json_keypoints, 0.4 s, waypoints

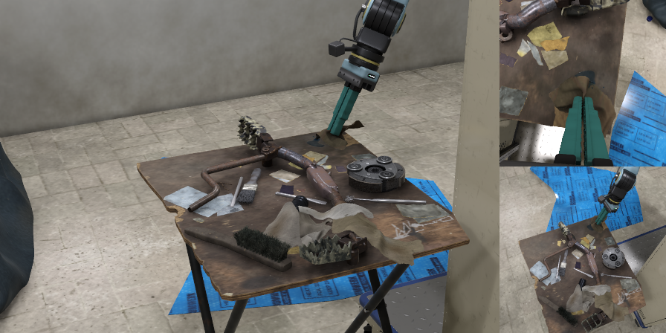R 471 -246 25, 45 3 -89, 8 -100 0, 3. Camera 1113 1072 638, -29 -85 -43, -94 34 -4
{"arm": {"points": [417.3, -250.1, 131.9, 470.6, -234.6, 24.9, 472.4, -257.3, 24.9]}}

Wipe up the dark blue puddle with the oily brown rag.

{"arm": {"points": [419.6, -250.0, 122.3, 472.7, -233.0, 15.3, 474.8, -258.4, 15.3]}}
